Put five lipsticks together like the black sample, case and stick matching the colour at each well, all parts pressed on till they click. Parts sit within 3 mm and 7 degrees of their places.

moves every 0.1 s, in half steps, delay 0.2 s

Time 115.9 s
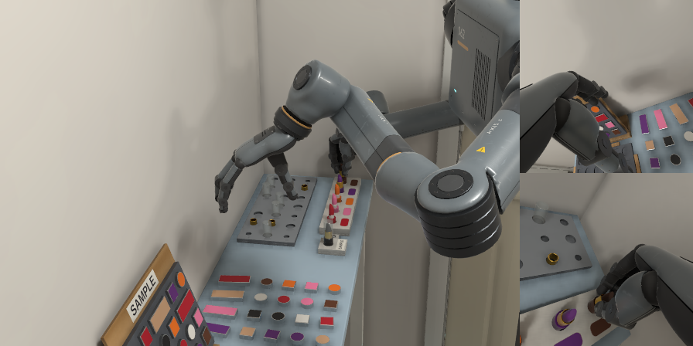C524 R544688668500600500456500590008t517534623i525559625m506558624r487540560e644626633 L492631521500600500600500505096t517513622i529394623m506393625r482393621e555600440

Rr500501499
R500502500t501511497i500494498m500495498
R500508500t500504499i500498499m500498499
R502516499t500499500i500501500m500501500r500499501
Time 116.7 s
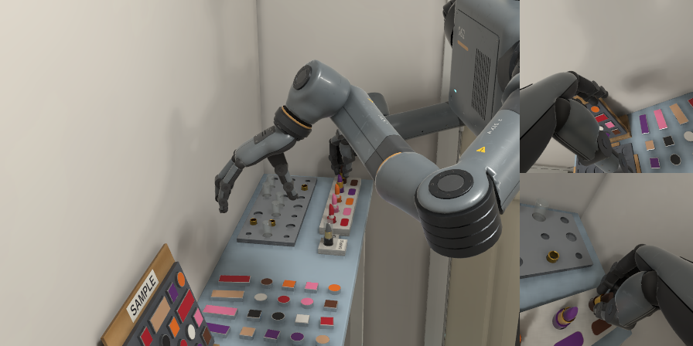C524 R544690668500600500456500590011t517532623i525560625m506560624r487541557e643626632 L492631521500600500600500505096t517513622i529394623m506393625r482393621e555600440

Rt500494500i501506500m500506500r500499504
R500498500t500497500r500499506e502496508
R500478500t500499500r500499506
R502458499r500500505
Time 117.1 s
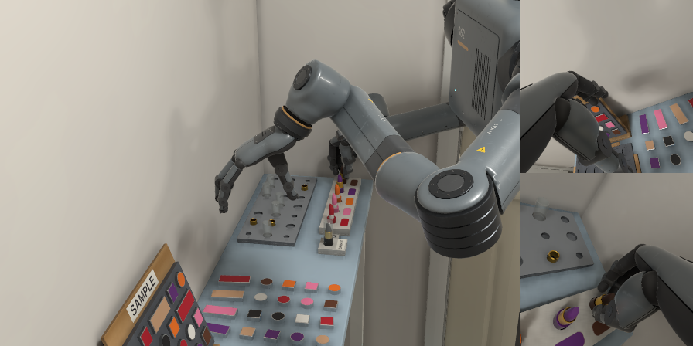C524 R544690668500600500456500590021t517528623i525565625m506565624r487541559e643626632 L492631521500600500600500505096t517513622i529394623m506393625r482393621e555600440

R500452500
R496458500i500499500
R465476495
R428494492e436532529
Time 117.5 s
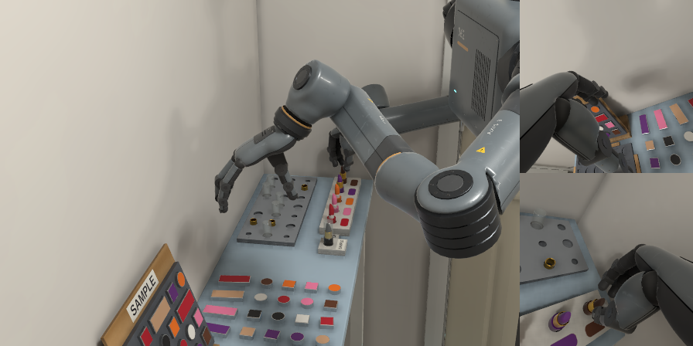C524 R544683668500600500456500590024t517527623i525567625m506567624r487540566e645624634 L492631521500600500600500505096t517513622i529394623m506393625r482393621e555600440

R406510490e415540529
R405520489e410538521
R424520489
R448516494
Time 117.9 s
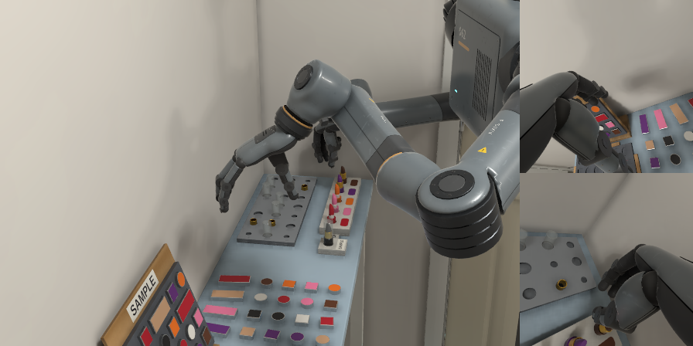C524 R531681666500600500456500590023t517527623i525566625m506567624r487540566e633630638 L492631521499600500600501505096t517513622i529394623m506393625r482393621e555600440

R475510496
hold
hold
hold
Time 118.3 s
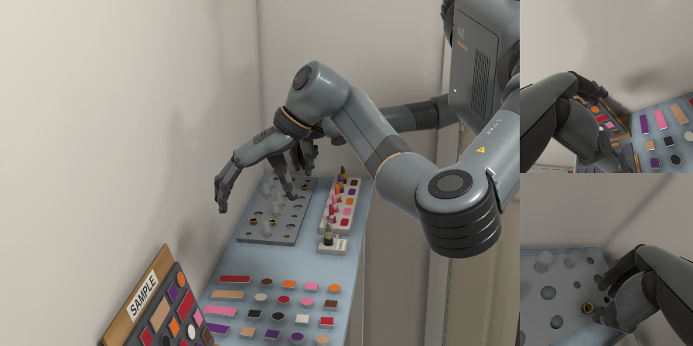C524 R519684664500600500456500590023t517527623i525566625m506567624r487540566e621635639 L492631521500600500600500505096t517513622i529394623m506393625r482393621e555600440

R500524500500498500500
R501548497t500502500i500498500m500498500
R501552497t500503500m500499500
R500544500t500501500i500497500m500499500
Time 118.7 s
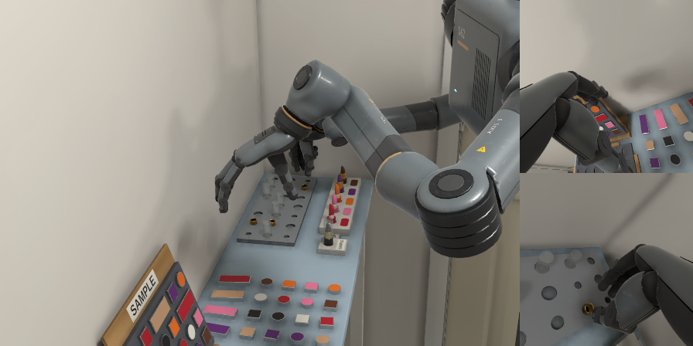C524 R519686664500600500455500589023t517527623i525566625m506567624r487540566e621635639 L492631521500600500600500505096t517513622i529394623m506393625r482393621e555600440

R500528500t500504500i499494500m500496500
R500512500
Rt500504500i500495499m500495500
R502502499t500504500i500496499m500495500
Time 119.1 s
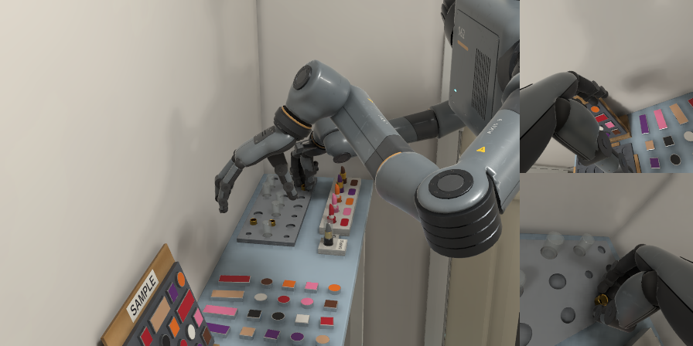C524 R519696664500600500455500589018t517529623i525563625m506565624r487540566e620636637 L492631521500600500600500505096t517513622i529394623m506393625r482393621e555600440

Rt500499500i500499500m500498500
R500500500t500504499i500497499m500500499
Rt501509497i500494498m500498498r500500497
Rt501513496i499493498m500496498
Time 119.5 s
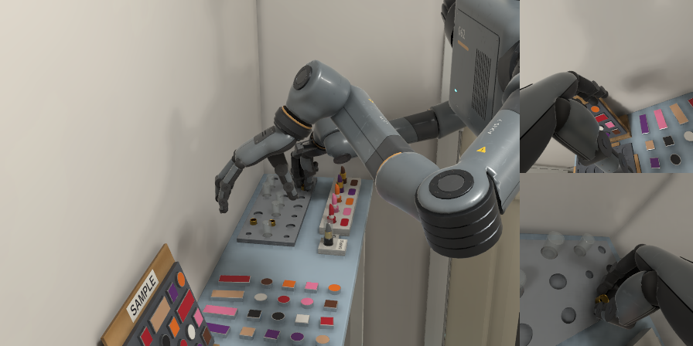C524 R519696664500600500455500589011t517532624i525560625m506560625r487540566e620636637 L492631521500600500600500505096t517513622i529394623m506393625r482393621e555600440

Rr500500497
Ri499493498r500500497
R500498500t502511497m500496499r500500497
R500484500r500500497
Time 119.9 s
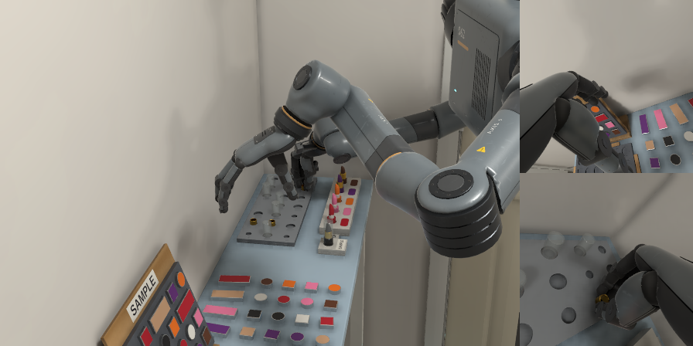C524 R519696664500600500455500589009t516534623i525559625m506559624r487540563e620637637 L492631521500600500600500505096t517513622i529394623m506393625r482393621e555600440

R503470498r500500497e506492510
R514458485
R527450468
R541450448i499492497m500496498r500501498
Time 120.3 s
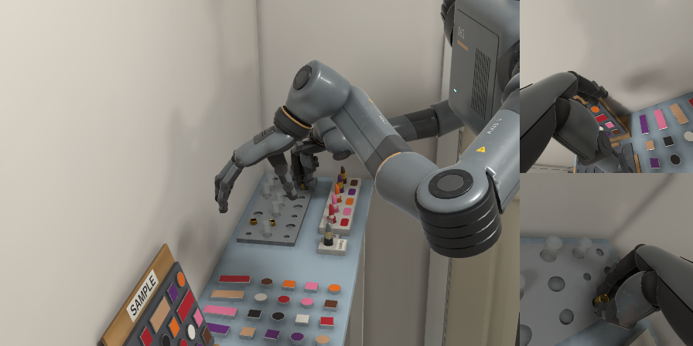C524 R519694664500600500455500589008t516534623i525559625m506559624r487540560e621636638 L492631521500600500600500505096t517513622i529394623m506393625r482393621e555600440

R552452435
R558460429e555484479
R555470432r500502499e551482479
R545490446e539486479
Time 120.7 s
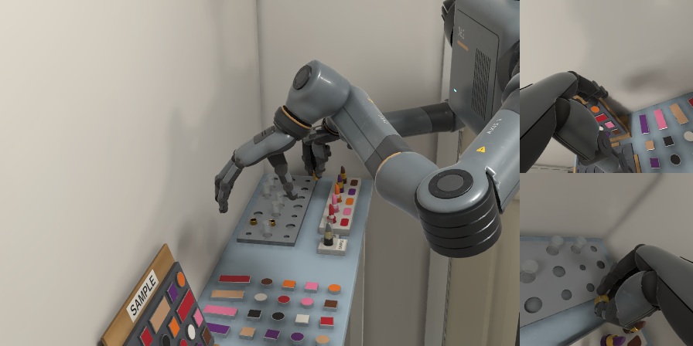C524 R527682654500600500455500589008t516534623i525558625m506559624r487541557e630634635 L492631521500600500600500505096t517513622i529394623m506393625r482393621e555600440

R531506463e528490484
R517508481
R503504494
hold
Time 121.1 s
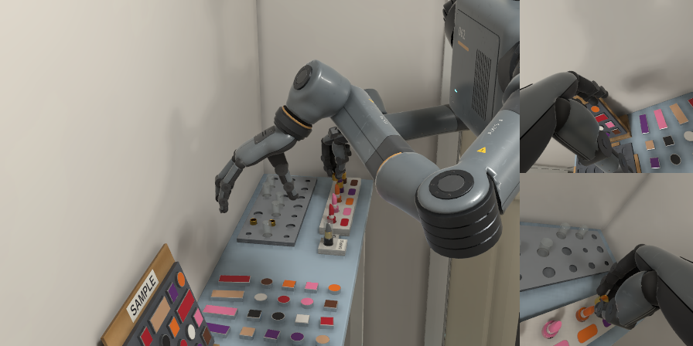C524 R537679643500600500455499589008t516534623i525558625m506559624r486543556e639630631 L492631521500600500600500505096t517513622i529394623m506393625r482393621e555600440

hold
R500508500t503513496
R500516500i499492497m500496498
R500524500t503514495
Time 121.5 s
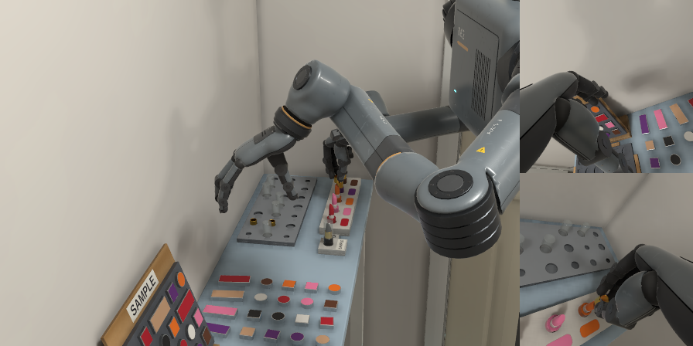C524 R538680642500600500455500589008t516534623i525558625m506559624r486543556e639630631 L492631521500600500600500505096t517513622i529394623m506393625r482393621e555600440

R500530500
R500532500
R500530500t501510497i499493498m500496499
R500522500t500503499i500498499m500499499
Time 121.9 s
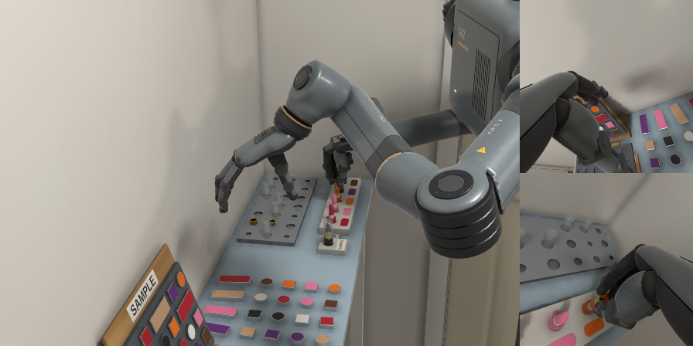C524 R538684642500600500455500589008t517534623i525559625m506559624r486543556e639631630 L492631521500600500600500505096t517513622i529394623m506393625r482393621e555600440

R499512498t500499500i500501500m500501500
R500506500t500499500
R500502500t500498500i500502500m500502500
Rm500502500
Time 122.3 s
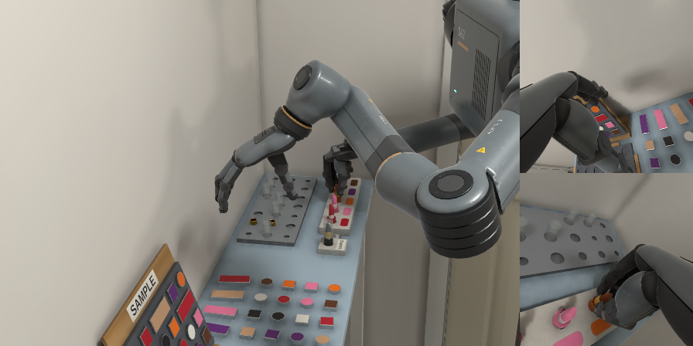C524 R538689642500600500455500589010t517533623i525560625m506560624r486543556e639632629 L492631521500600500600500505096t517513622i529394623m506393625r482393621e555600440

Rm500502500
Ri500501500
R500498500t500499500i500502500r500499505
R500492500m500501501
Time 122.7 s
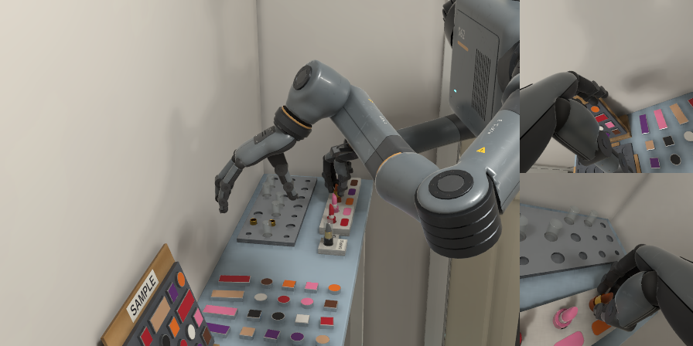C524 R538689642500600500455500589014t517531623i525562625m506562624r486543556e639632629 L492631521500600500600500505096t517513622i529394623m506393625r482393621e555600440

R500486500r500499505
Rt500499501r500499505
R500496500r500499505
Rr500499504
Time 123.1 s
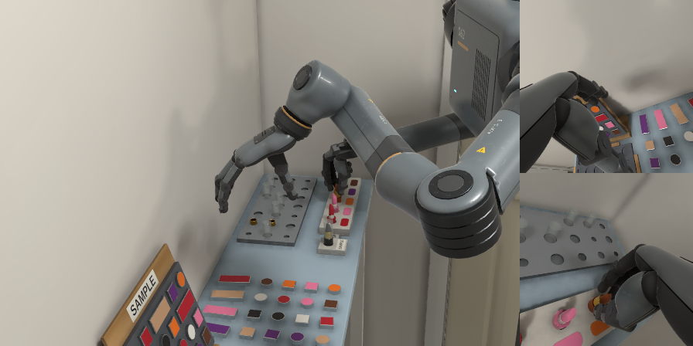C524 R538688642500600500455500589016t517531623i525563625m506563624r487542561e639632629 L492631521500600500600500505096t517513622i529394623m506393625r482393621e555600440

Rt500505500i499495500m500495500
Rt500506500
Rt500506500i499494500m500494500
Rt500505500i499494500m500494500
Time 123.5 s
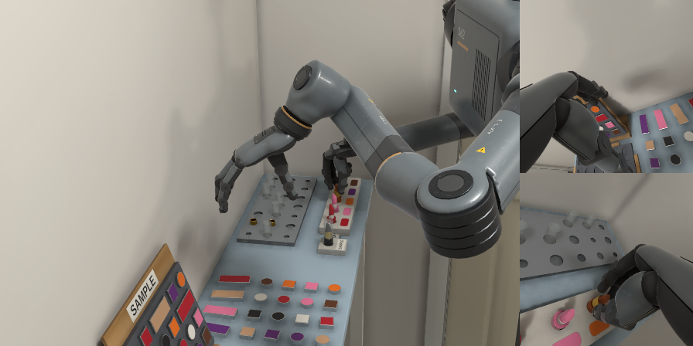C524 R538687642500600500455500589015t517531624i525562625m506562625r487540566e639631629 L492631521500600500600500505096t517513622i529394623m506393625r482393621e555600440

Rt500505500i499494500m500494500
Rt501504499i500498499m500498499
Rt501510496i500496498m500496497r500500498
Rt502516494i500494497m500493496r500500497
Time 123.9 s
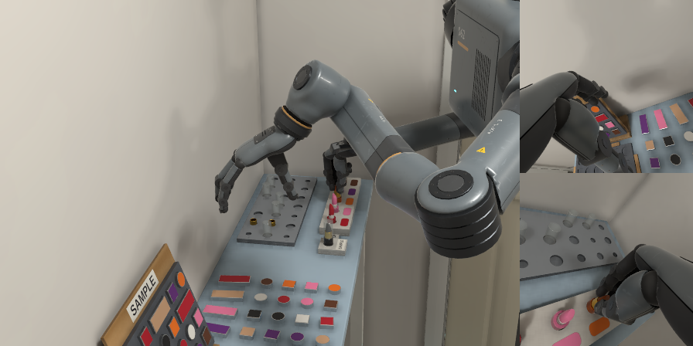C524 R538687642500600500455500589005t516535624i524556625m506557626r487540567e639631629 L492631521500600500600500505096t517513622i529394623m506393625r482393621e555600440

Rt502517494i499492497m500492496r500500497
Rt501511497i500495498m500494497r500500497
Rr500500497
Rr500500497
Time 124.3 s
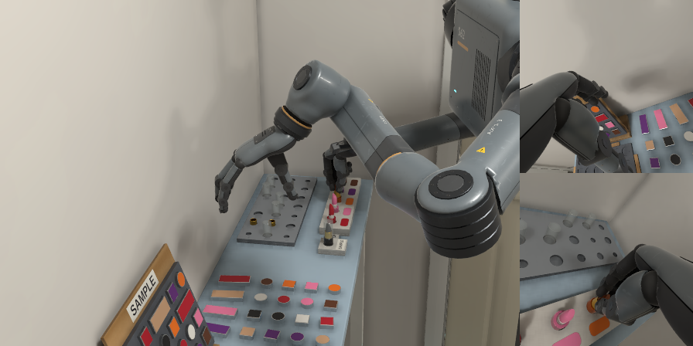C524 R538687642500600500455500589002t517537623i524556625m506557625r487540564e639631629 L492631521500600500600500505096t517513622i529394623m506393625r482393621e555600440

Rr500500497
R500502500
R501506502r500501497
R501512502t501511496m500493497e499498505
